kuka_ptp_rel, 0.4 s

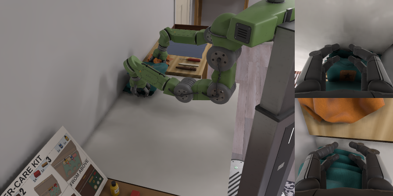R joints -22 75 -8 18 163 80 -40, 731 89 50, 25 19 -95, -74 -59 -31, 26, tips 18 -21 147, 18 21 146, -18 20 147, -18 -21 147. L joints 24 -3 63 48 69 -129 -113, 554 312 40, 22 -30 -93, 78 62 -2, 22, tips 18 19 147, 18 -19 147, -18 -18 146, -18 20 147. Torso joints 625. Base. Camera -579 984 916, 70 -43 -57, -56 -83 -5

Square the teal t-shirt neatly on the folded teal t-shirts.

R: PTP_REL {A1 0.10, A2 -1.24, A3 1.11, A4 0.96, A5 -0.40, A6 1.06, A7 -0.41}
R: SET_middle({middle_x 0.0, middle_y 1.4, middle_z -0.5})
L: PTP_REL {A1 0.32, A2 -0.10, A3 0.19, A4 -0.01, A5 0.26, A6 -0.31, A7 -0.06}
L: GRIP(22.1)
L: SET_middle({middle_x 0.0, middle_y -1.2, middle_z 0.1})
